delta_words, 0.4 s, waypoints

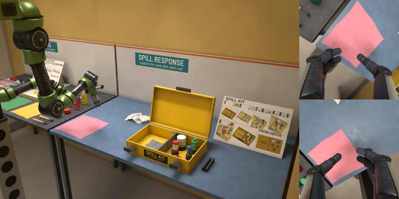R -381 718 1696, 15 98 11, 46 3 -89, 36, tips 0 -27 145, 12 25 147, -12 26 147. L -597 727 1712, 20 97 15, 97 -21 6, 38, tips 0 28 146, 12 -27 147, -12 -26 147. Base. Camera 1736, 0 38 93, 100 1 0

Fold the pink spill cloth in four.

R left 25 down 97 near 12 tipnear 2 cw 25 tipleft 8 open 5t500498500i500502500m500502500 L left 3 down 88 away 74 tipnear 8 ccw 20 tipleft 7 open 4t500502500i500498500m500498500 B500500500
